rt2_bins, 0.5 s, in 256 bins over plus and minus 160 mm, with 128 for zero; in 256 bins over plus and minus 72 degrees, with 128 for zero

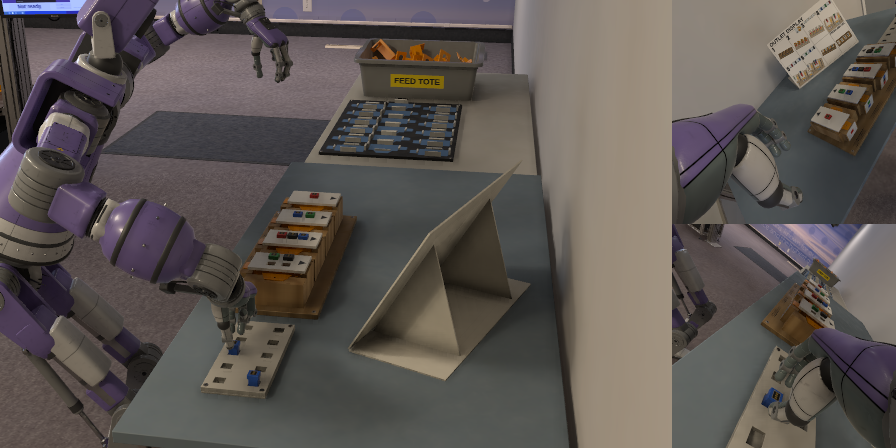R 352 -444 50, 3 10 -99, 23 97 10, 27, tips 15 26 124, 24 68 126, 6 68 125, -10 41 66. L 425 358 317, 0 0 -100, -77 64 0, 48, tips 15 -15 125, 24 -78 125, 6 -79 125, -10 -40 67. Base. Camera 441 -1828 843, 6 92 -39, 100 -7 0

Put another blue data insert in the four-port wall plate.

0 128 129 117 128 128 128 215 129 135 126 128 124 127 128 125 127 128 128 126 128 128 128 128 128 128 126 128 128 128 128 128 128 128 128 128 128 128 128 128 128 128
